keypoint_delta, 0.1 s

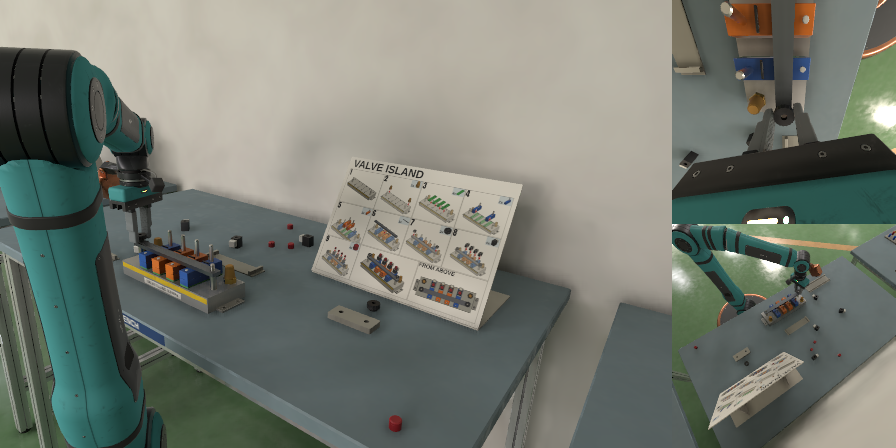R -438 377 1029, 0 100 0, -40 0 -92, 27. Camera 469, 1 31 95, 100 -4 0

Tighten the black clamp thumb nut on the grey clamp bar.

R499500500512499475489500528
